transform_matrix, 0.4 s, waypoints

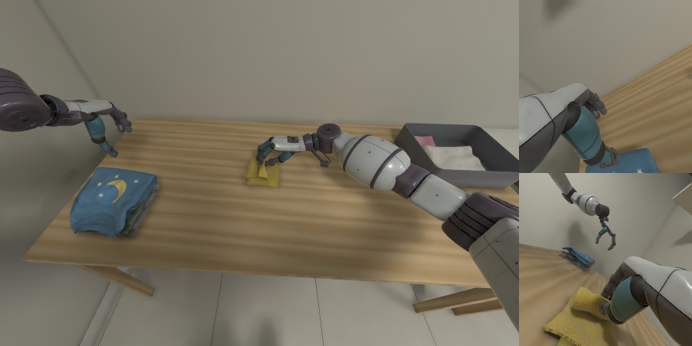R 752 -20 846, 2 61 -79, 2 79 61, 3, tips 21 47 152, 27 71 155, 5 70 156. L 685 430 1015, 14 0 -99, -99 -2 -14, 80, tips 21 -8 153, 30 -108 154, 6 -108 154. Base. Head 0 49. Camera 212 0 1396, 66 0 -75, 0 -100 0
right matrix: -1.000 0.020 0.022 0.752 0.029 0.789 0.614 -0.020 -0.005 0.614 -0.789 0.846; gripper: 0.003; thumb: 0.021 0.047 0.152; index: 0.027 0.071 0.155; middle: 0.005 0.070 0.156
left matrix: 0.018 -0.990 0.138 0.685 -1.000 -0.018 -0.002 0.430 0.004 -0.138 -0.990 1.015; gripper: 0.080; thumb: 0.021 -0.008 0.153; index: 0.030 -0.108 0.154; middle: 0.006 -0.108 0.154
base: 0.000 0.000 0.000
head: -0.001 0.851

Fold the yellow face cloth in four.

right matrix: -1.000 0.020 0.022 0.752 0.029 0.794 0.608 -0.026 -0.005 0.608 -0.794 0.844; gripper: 0.000; thumb: 0.025 0.071 0.143; index: 0.029 0.050 0.147; middle: 0.007 0.058 0.150
left matrix: 0.008 -0.992 0.127 0.685 -1.000 -0.008 0.000 0.430 0.001 -0.127 -0.992 1.015; thumb: 0.021 -0.009 0.153; index: 0.030 -0.109 0.155; middle: 0.006 -0.109 0.154
